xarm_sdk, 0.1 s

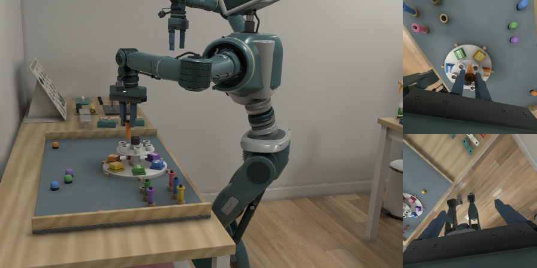R 378 -174 389, 0 0 -100, 0 -100 0, 110. L 321 404 187, 0 0 -100, 100 -5 0, 22. Base. Camera -329 1688 557, 29 -92 -27, -95 -31 4
right.set_servo_cartesian([378.2, -173.6, 389.2, 180.0, 0.0, 0.0])
right.set_gripper_position(850)
left.set_servo_cartesian([321.1, 403.6, 187.2, -179.9, -0.3, 87.0])
left.set_gripper_position(174)
base.move(0.0, 0.0, 0.0)

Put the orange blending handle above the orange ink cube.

right.set_servo_cartesian([378.3, -173.7, 389.0, 180.0, 0.0, 0.0])
left.set_servo_cartesian([355.0, 367.3, 195.1, -180.1, -0.2, 87.0])
left.set_gripper_position(111)
base.move(-0.1, 0.1, 0.0)
